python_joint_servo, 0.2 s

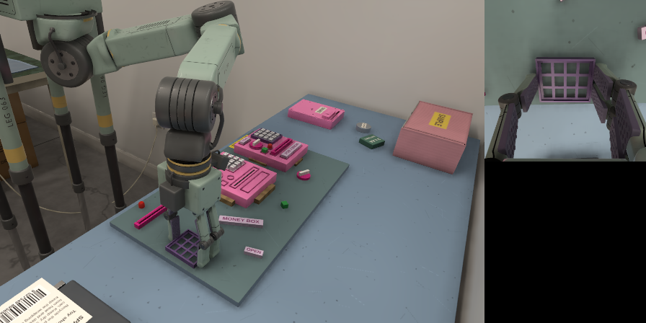R joints -32 107 95 97 74 83 -152, 725 -157 30, 0 0 -100, 100 -3 0, 64. Torso joints 589. Base. Camera 1010 -476 451, -45 73 -52, 83 55 6
arm.servo_j([-0.551, 1.863, 1.655, 1.701, 1.288, 1.456, -2.662])
arm.gripper.move(0.064)
torso.move(0.589)
base.move(0.000, 0.000, 0.000)

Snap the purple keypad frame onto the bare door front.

arm.servo_j([-0.555, 1.875, 1.642, 1.698, 1.275, 1.467, -2.657])
arm.gripper.move(0.054)
